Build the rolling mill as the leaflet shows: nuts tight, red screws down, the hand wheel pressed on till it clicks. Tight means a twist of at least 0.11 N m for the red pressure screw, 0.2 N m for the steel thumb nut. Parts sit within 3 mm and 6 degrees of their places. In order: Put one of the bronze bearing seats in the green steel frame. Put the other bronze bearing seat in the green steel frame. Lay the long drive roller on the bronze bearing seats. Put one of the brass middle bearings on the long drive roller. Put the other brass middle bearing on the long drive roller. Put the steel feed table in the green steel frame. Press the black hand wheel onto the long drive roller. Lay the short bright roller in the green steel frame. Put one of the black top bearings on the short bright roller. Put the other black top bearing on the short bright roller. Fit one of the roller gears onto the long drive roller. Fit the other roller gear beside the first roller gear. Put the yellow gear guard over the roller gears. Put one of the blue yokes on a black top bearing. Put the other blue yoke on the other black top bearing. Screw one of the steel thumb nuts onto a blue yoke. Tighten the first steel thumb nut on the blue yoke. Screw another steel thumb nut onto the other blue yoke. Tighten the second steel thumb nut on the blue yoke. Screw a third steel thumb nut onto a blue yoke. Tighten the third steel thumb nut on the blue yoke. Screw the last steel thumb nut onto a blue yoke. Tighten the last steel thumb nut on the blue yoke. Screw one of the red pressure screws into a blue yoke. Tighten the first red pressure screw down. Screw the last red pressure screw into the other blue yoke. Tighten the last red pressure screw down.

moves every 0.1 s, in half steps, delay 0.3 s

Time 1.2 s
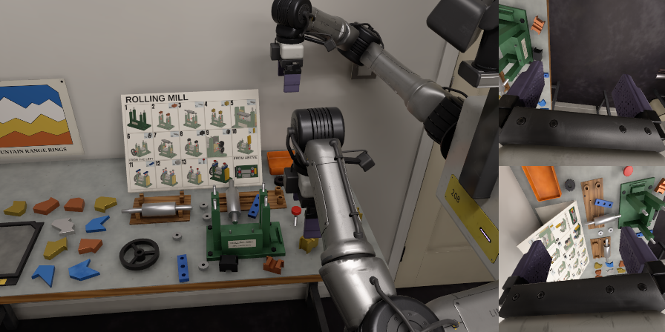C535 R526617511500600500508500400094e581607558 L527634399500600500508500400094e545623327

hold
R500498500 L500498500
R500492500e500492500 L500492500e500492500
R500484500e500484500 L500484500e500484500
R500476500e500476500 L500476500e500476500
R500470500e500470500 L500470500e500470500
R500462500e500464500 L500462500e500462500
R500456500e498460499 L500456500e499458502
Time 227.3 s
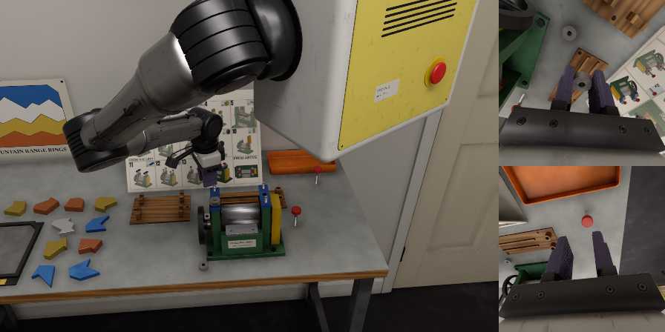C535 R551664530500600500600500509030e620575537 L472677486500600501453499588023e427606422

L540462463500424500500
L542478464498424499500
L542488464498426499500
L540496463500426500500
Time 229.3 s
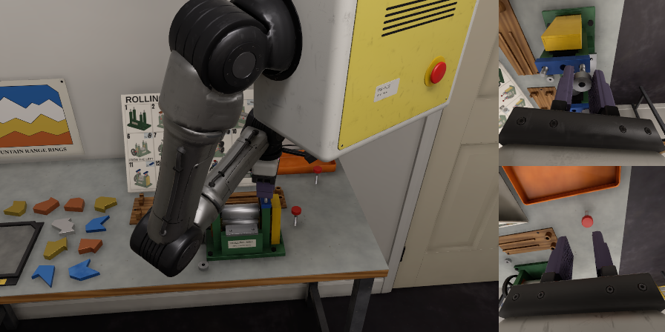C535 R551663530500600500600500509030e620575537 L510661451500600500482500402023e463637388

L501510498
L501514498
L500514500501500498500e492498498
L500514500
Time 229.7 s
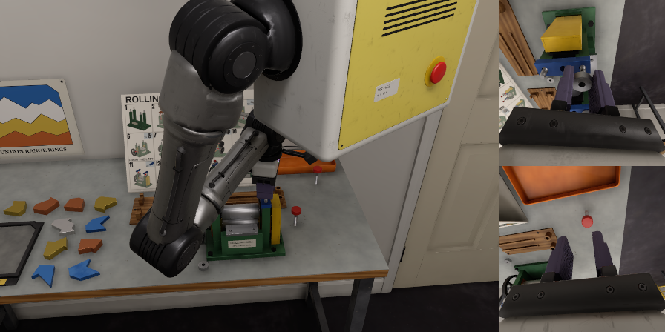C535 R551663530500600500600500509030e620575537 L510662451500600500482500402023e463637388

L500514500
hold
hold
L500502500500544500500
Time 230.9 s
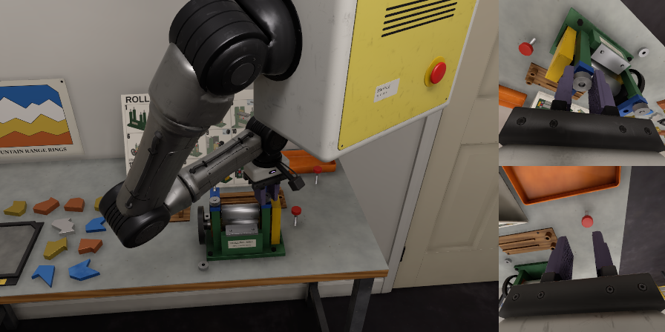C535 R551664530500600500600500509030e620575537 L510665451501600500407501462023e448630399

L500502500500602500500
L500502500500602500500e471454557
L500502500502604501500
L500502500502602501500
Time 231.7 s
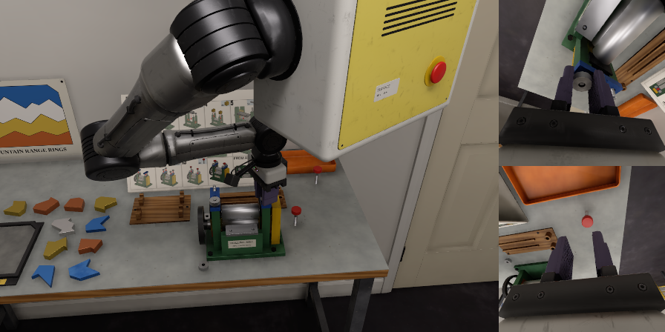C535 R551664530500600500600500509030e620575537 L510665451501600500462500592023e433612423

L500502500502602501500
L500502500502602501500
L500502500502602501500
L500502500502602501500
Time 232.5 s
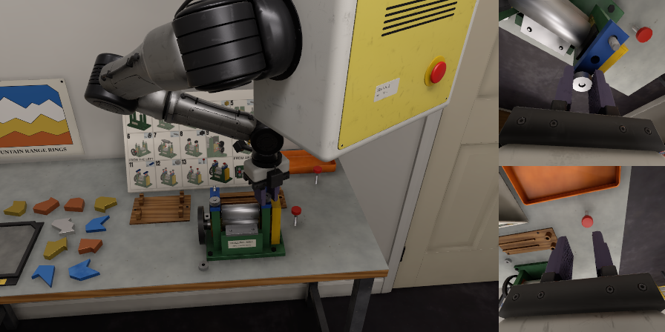C535 R551663530500600500600500509030e620575537 L510666451500600500588500547023e434589448

L500502500500602500500e498504496
L500502500500602500500e500500500
L500502500503602499500e508486514
L500502500501602498500
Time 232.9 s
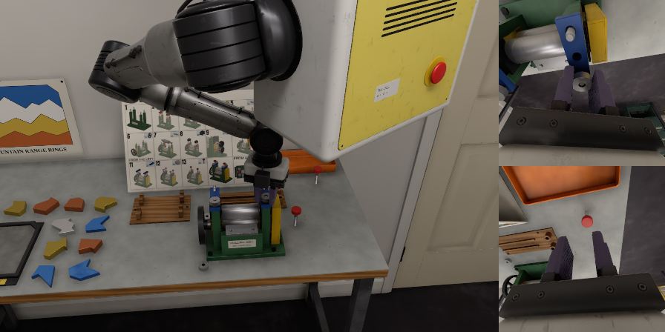C535 R551663530500600500600500509030e620575537 L510666451500600500596500471023e436584452

L500502500500594500500
L500502500502558501500e522472526
hold
L500502500500502500500
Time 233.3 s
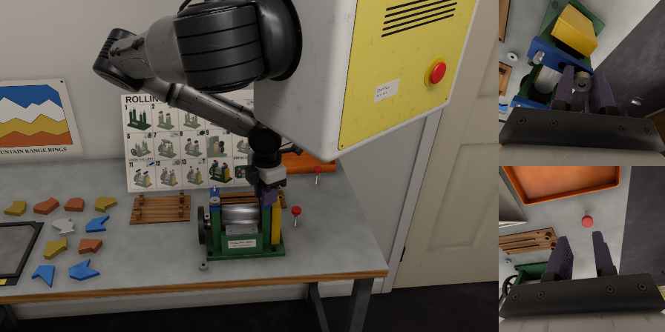C535 R551663530500600500600500509030e620575537 L510666451501600500539500408023e438580456

hold
hold
L500502500500500500514
L500502500500500500509
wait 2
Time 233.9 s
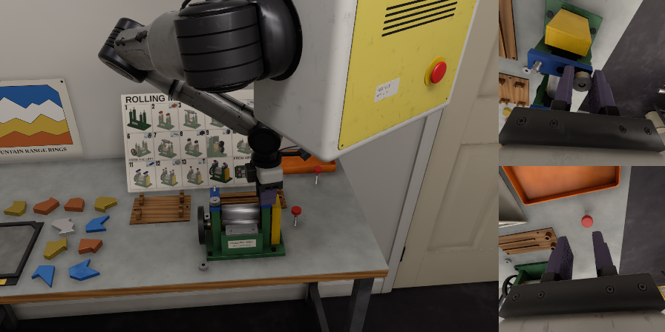C535 R551663530500600500600500509030e620575537 L510666451501600500523500403023e441576460

L503500499500498500500
hold
L502500501500492500500
L500500500500456500500
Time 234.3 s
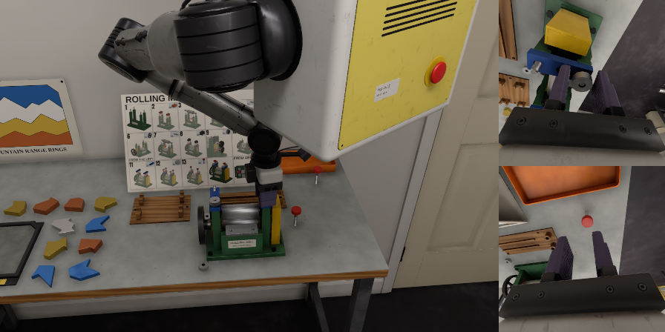C535 R551663530500600500600500509030e620575537 L510666451500600500523500403032e441576460

L500500500500418500500
L500500500500400500500
L500500500500398500500
L500500500500398500500e475562439
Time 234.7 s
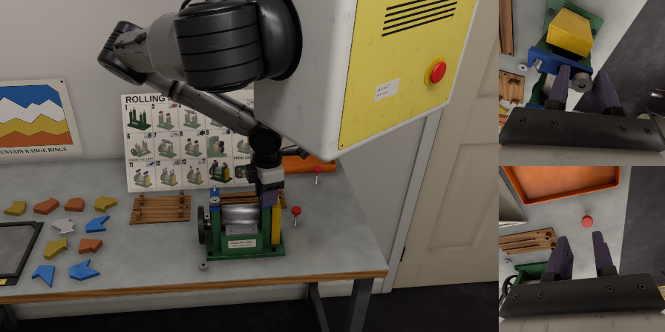C535 R551663530500600500600500509030e620575537 L510666451500600500537500407032e440578458

L500500500500398500500
L500502500500398500500
L500502500500398500500
L500500500500398500500
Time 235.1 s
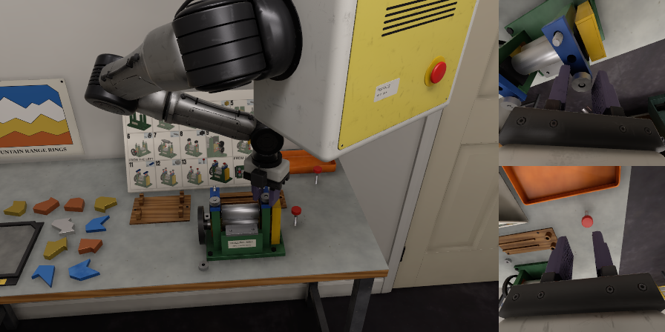C535 R551663530500600500600500509030e620575537 L510666451500600500587500451032e433591446

L500500500500398500500
L500500500500398500500
L500502500500398500500
L500500500500398500500
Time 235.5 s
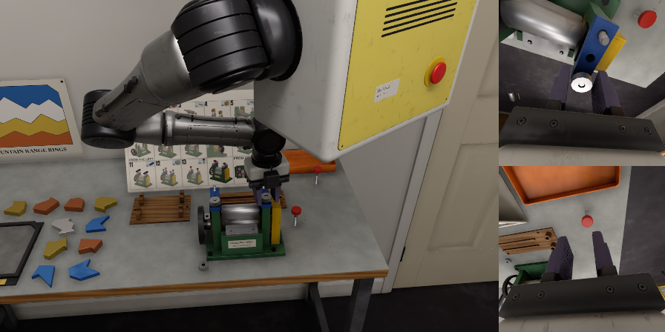C535 R551663530500600500600500509030e620575537 L510666451501600500593500536032e432603433

L500500500500398500500
L500500500500398500500
L500502500500398500500
L500502500500400500500
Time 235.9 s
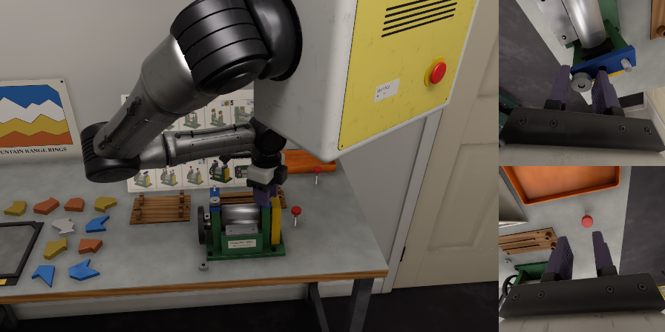C535 R551663530500600500600500509030e620575537 L510666451501600500549500587032e434614420

L500500500500398500500
L501500498499398502500
L501500498500398500500
L502500501500398500500
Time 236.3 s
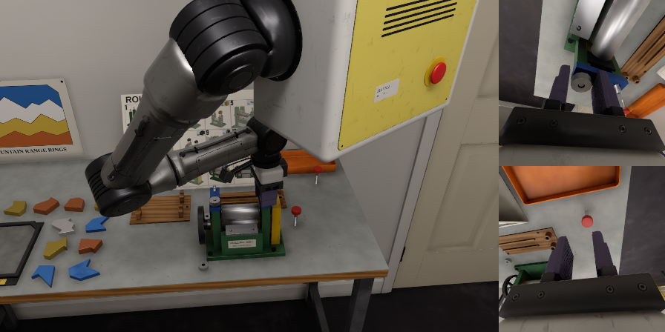C535 R551663530500600500600500509030e620575537 L510666451501600500474500596032e440623408

L500500500500398500500
L502500501500398500500
L500502500500404500500
L500502500500442500500
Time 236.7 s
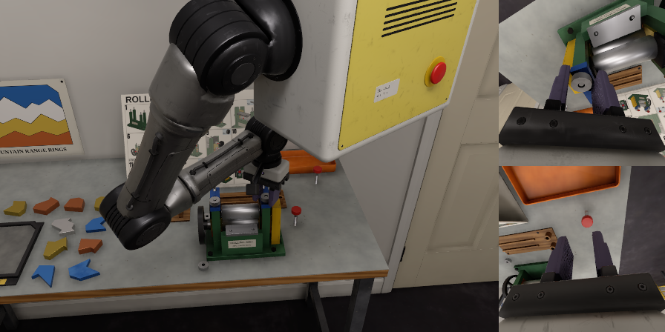C535 R551663530500600500600500509030e620575537 L510666451500600500409500541032e450631397

hold
hold
L500498500500500500500
L500500500
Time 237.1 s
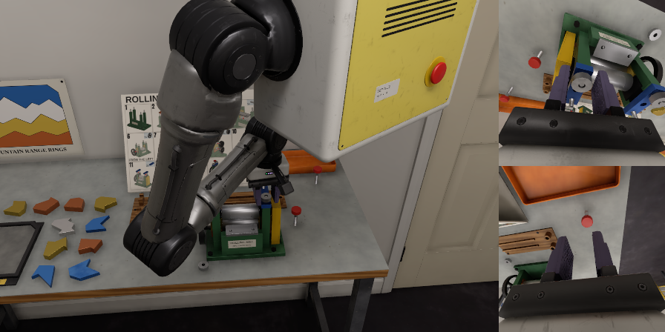C535 R551663530500600500600500509030e620575537 L510666451501600500402501479032e461637387

L500500500500500500468
hold
hold
hold
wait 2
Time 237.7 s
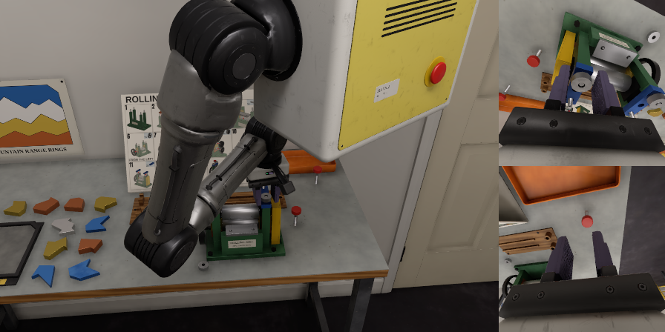C535 R551663530500600500600500509030e620575537 L510666451501600500403501476032e461637387

L500500500500508500500
L500500500500546500500e464486526
L500500500502586501500
L500500500502604501500
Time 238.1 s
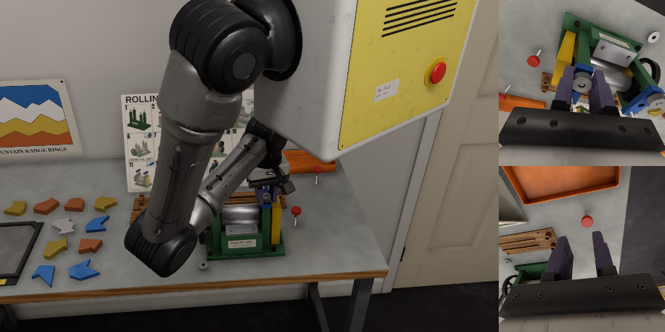C535 R551663530500600500600500509030e620575537 L510666451501600500403501476023e461637387

L500500500500608500500
L500500500500608500500
L500500500502608501500
L500500500502608501500
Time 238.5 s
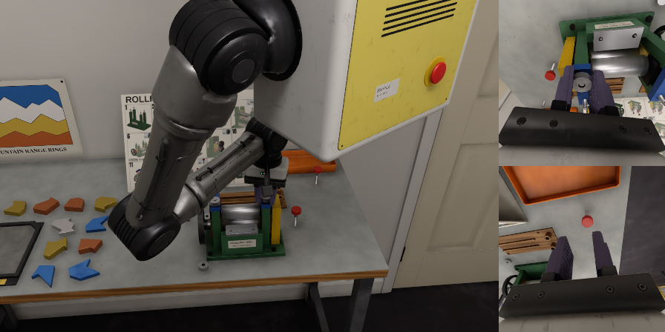C535 R551663530500600500600500509030e620575537 L510666451501600500405500530023e451632395

L500500500500608500500
L500500500502606501500
L500500500502606501500
L500500500502608501500
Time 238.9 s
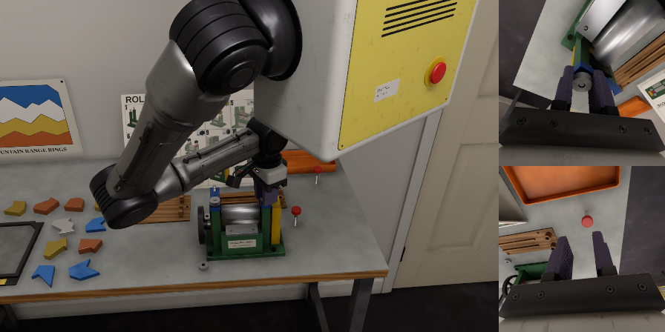C535 R551663530500600500600500509030e620575537 L510666451501600500458500591023e441624407

L500500500502610501500
L500500500502608501500
L500500500500606500500
L500500500500608500500
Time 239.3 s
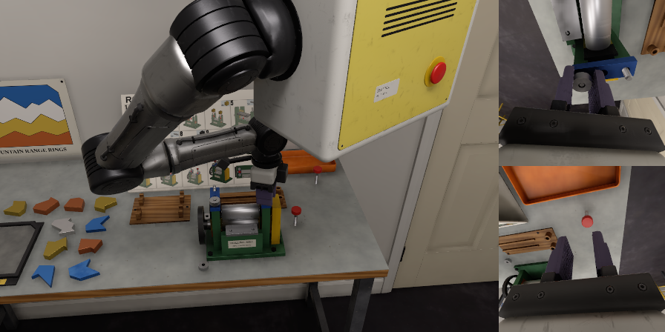C535 R551663530500600500600500509030e620575537 L510666451501600500537500593023e435615419

L500500500502608501500
L500500500502608501500
L500500500500608500500
L500500500500608500500
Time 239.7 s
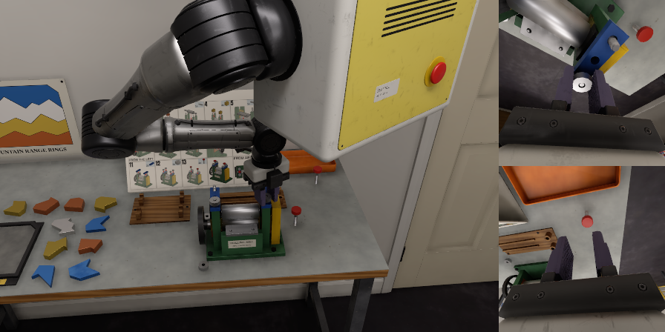C535 R551663530500600500600500509030e620575537 L510666451501600500593500536023e432604432

L500500500500608500500
L500500500502606501500
L500500500502606501500
L500500500502608501500
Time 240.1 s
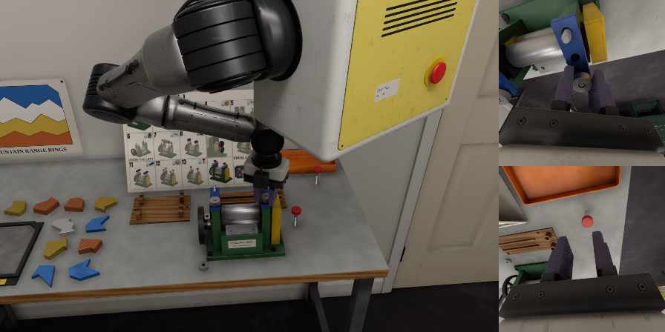C535 R551663530500600500600500509030e620575537 L510666451500600500590499456023e434591446

L500500500500600500500
L500500500500562500500
L500500500500522500500
hold
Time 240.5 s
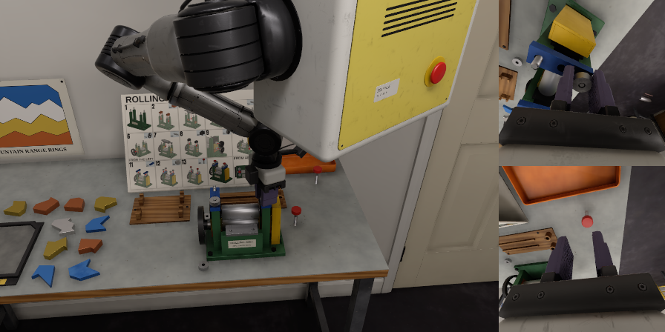C535 R551663530500600500600500509030e620575537 L510666451500600500529500404023e441577459

hold
L500500500500500500514
L500500500500500500509
hold
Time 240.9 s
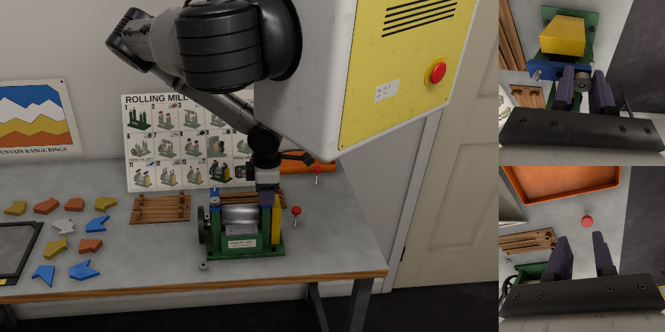C535 R551663530500600500600500509030e620575537 L510666451501600500502500400023e445572464

hold
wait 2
L500500500500492500500
L500500500500456500500e476530474
L500500500500418500500
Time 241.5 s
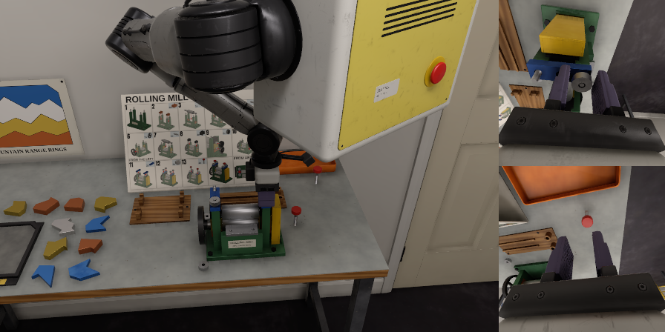C535 R551663530500600500600500509030e620575537 L510666451501600500502500400032e445572464

L501500498500400500500
L500500500500398500500
L500500500500398500500
L500502500500398500500e477562440
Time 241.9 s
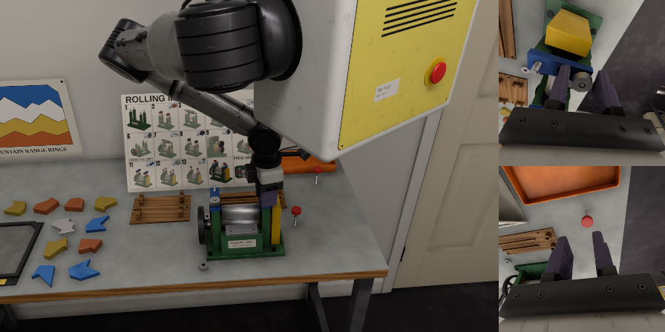C535 R551663530500600500600500509030e620575537 L510666451501600500534500406032e440578458

L500502500500398500500
L500500500500398500500
L500500500500398500500
L500500500500398500500
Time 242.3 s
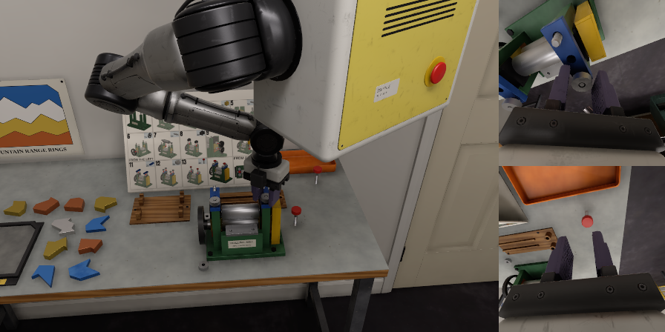C535 R551663530500600500600500509030e620575537 L510666451501600500586499449032e434591446

L500502500500398500500
L500502500500398500500
L500500500500398500500
L500500500500398500500
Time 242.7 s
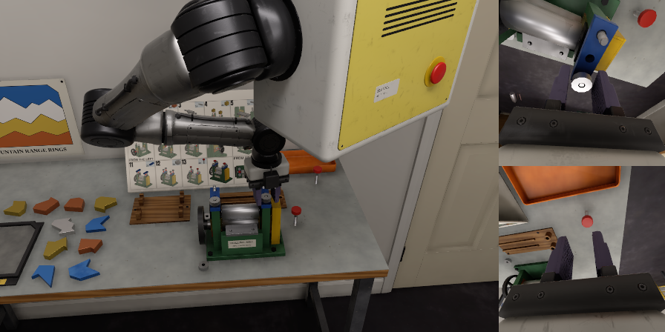C535 R551663530500600500600500509030e620575537 L510666451501600500594499534032e432603433

L500500500500398500500
L501500498500398500500
L500500500500398500500
L500502500500398500500
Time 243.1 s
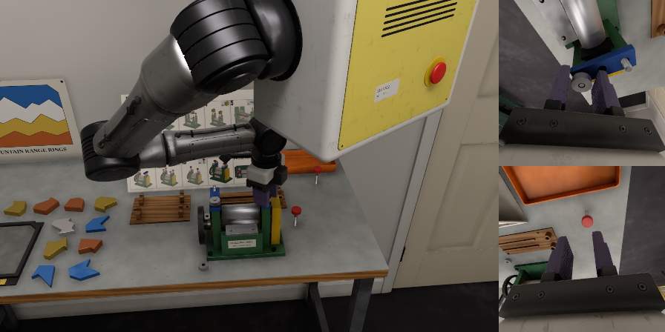C535 R551663530500600500600500509030e620575537 L510666451501600500542500591032e434613421

L500502500500398500500
L500500500500398500500
L500500500500398500500
L502500501500400500500
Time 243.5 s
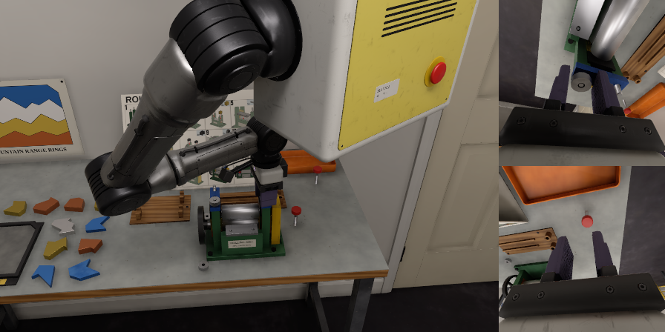C535 R551663530500600500600500509030e620575537 L510666451501600500465500594032e440623409

L503500499498400499500
L500500500500398500500
L500500500500398500500
L500500500500398500500
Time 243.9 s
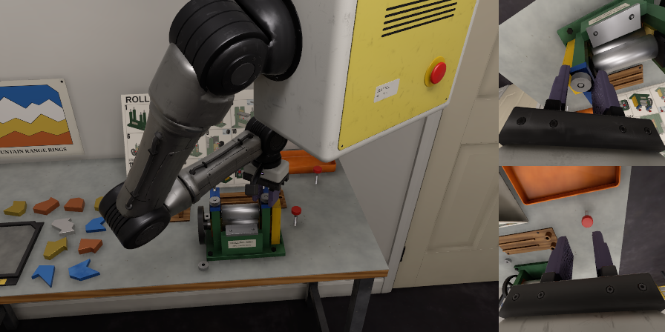C535 R551663530500600500600500509030e620575537 L510666451500600500409500542032e449631397

L500500500500398500500e565520459
L500500500499406502500
L500500500499442502500
L503502499500480500500
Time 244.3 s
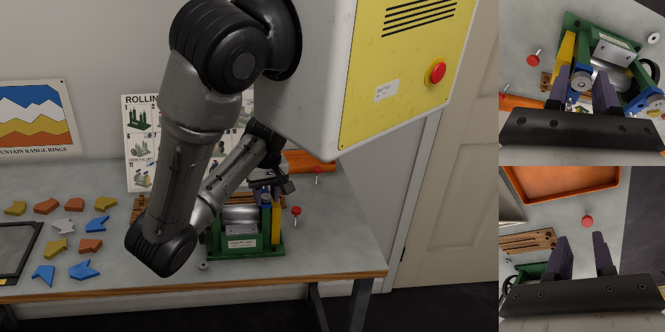C535 R551663530500600500600500509030e620575537 L510666451501600500403501475032e463637386

hold
L500500500
L500498500500502500468
hold
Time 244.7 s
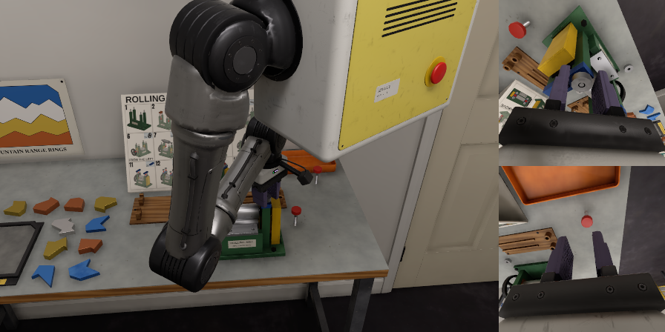C535 R551663530500600500600500509030e620575537 L510666451500600500431500428032e472640381

hold
hold
hold
hold
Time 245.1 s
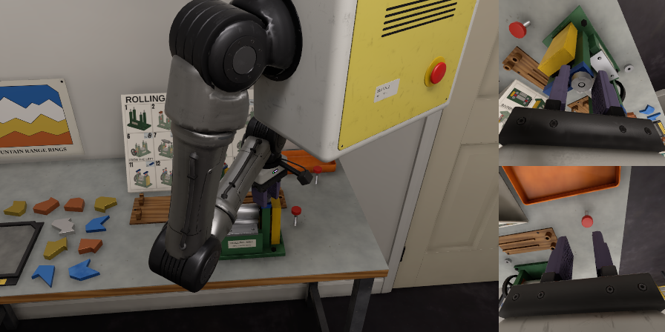C535 R551663530500600500600500509030e620575537 L510666451501600500431500428032e472640381

L500500500500508500500
L500500500502544501500
L500500500502582501500
L500500500500598500500
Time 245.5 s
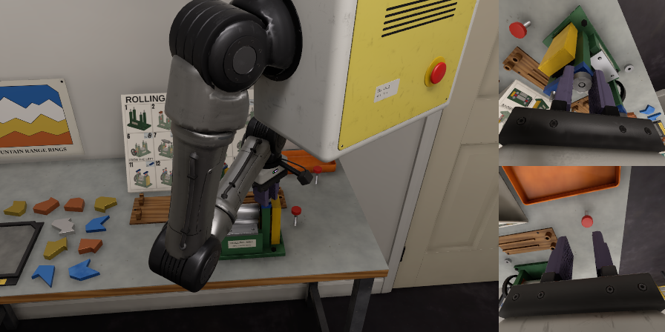C535 R551663530500600500600500509030e620575537 L510666451501600500431500428024e472640381

L500500500500602500500e428474548
L500500500500602500500
L500500500500602500500
L500500500500602500500
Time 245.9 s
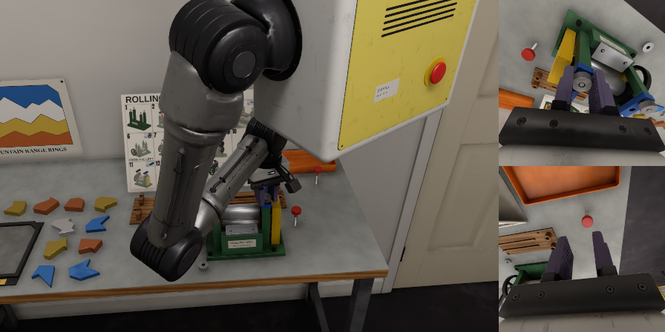C535 R551663530500600500600500509030e620575537 L510666451500600500407500462023e462637387

L500500500502602501500
L500500500502600501500
L500500500500600500500
L500500500500602500500
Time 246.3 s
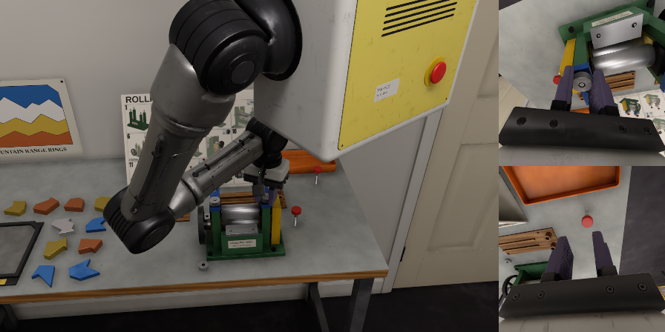C535 R551664530500600500600500509030e620575537 L510666451500600500412501547023e449631398

L500500500500602500500
L500500500502600501500
L500500500502602501500
L500500500500602500500
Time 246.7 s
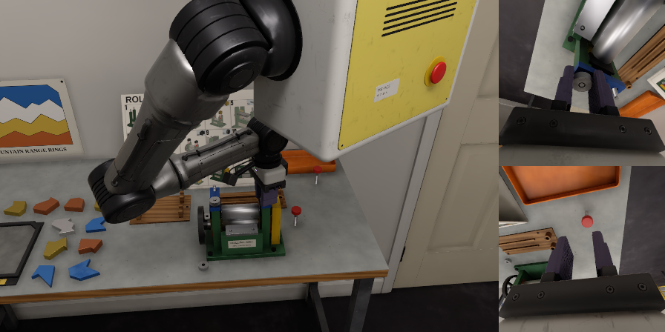C535 R551663530500600500600500509030e620575537 L510666451500600500470500595023e440623409

L500500500500600500500
L500500500502602501500e485448561
L500500500502602501500
L500500500500602500500
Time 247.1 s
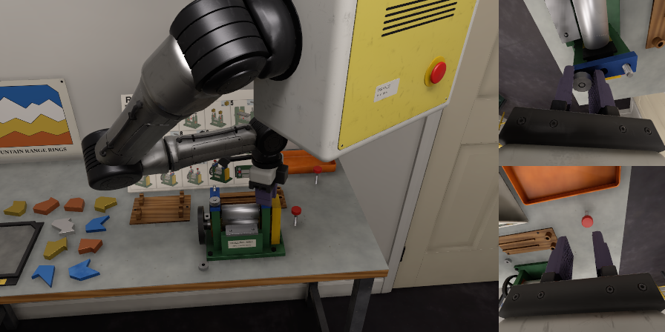C535 R551663530500600500600500509030e620575537 L510666451500600500546500589023e434613421

L500500500500600500500
L500500500500600500500
L500500500500602500500
L500500500500602500500
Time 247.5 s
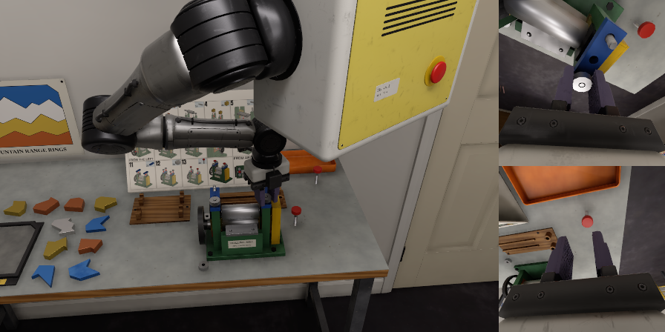C535 R551663530500600500600500509030e620575537 L510666451500600500595500531023e432602434

L500500500503602499500
L500500500503602499500
L500500500500602500500
L500500500500600500500e537446552
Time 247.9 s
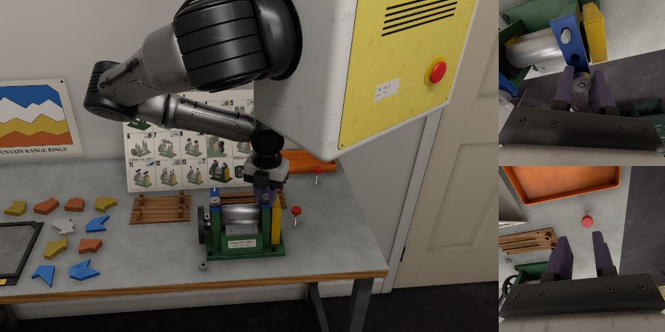C535 R551663530500600500600500509030e620575537 L510666451500600500593500464023e434590447

L500500500502592501500
L500500500502560501500
hold
hold
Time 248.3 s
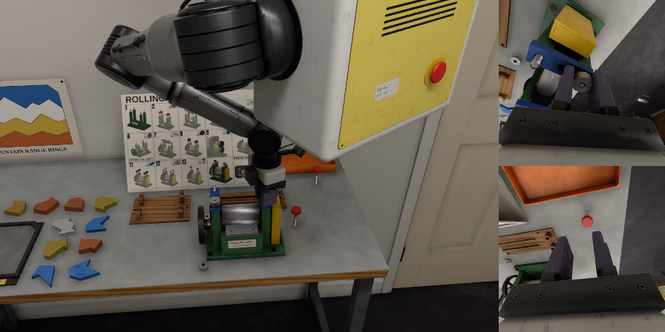C535 R551664530500600500600500509030e620575537 L510666451501600500533500406023e440577459

hold
L500500500500500500515
L500500500500500500509
hold
hold
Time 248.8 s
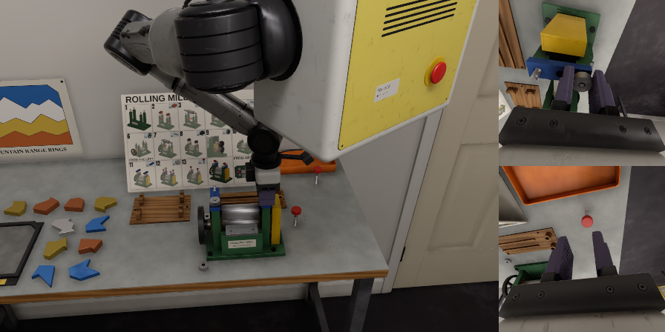C535 R551663530500600500600500509030e620575537 L510666451501600500507500400023e444573463

hold
hold
L500500500500476500500
L500500500500434500500e470542464
L500500500500406500500
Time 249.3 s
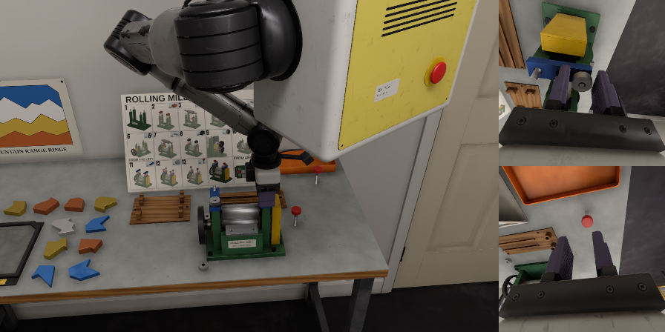C535 R551663530500600500600500509030e620575537 L510666451501600500507500400032e444573463

L501502498500398500500
L500502500500400500500
L500500500500398500500
L500500500500398500500e481560441
